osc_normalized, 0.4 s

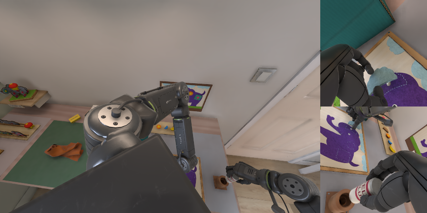R 419 -10 156, 0 0 -100, -30 95 0, 22, tips 13 21 105, 20 55 105, 5 56 106, -8 36 47, -18 35 43. L 206 210 32, 0 0 -100, 76 -65 0, 14, tips 14 -21 91, 14 -57 92, 5 -38 52, -8 -36 47, -18 -35 43. Base. Head 59 49. Camera 94 67 743, 34 56 -75, 86 -52 0

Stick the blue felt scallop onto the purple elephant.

[0.000, 0.000, 0.000, 0.000, 0.000, 0.000, 0.82, 0.000, 0.000, 0.000, 0.000, 0.000, 0.000, 0.000, 0.000, 0.000, 0.000, 0.000, 0.000, 0.000, 0.000, 0.000, -0.002, 0.003, -0.109, 0.000, 0.000, 0.000, 1.00, 0.000, 0.000, 0.000, 0.000, 0.000, 0.000, 0.000, 0.000, 0.000, 0.000, 0.000, 0.000, 0.000, 0.000, 0.000, 0.000, 0.000, 0.000, 0.000, 0.000]
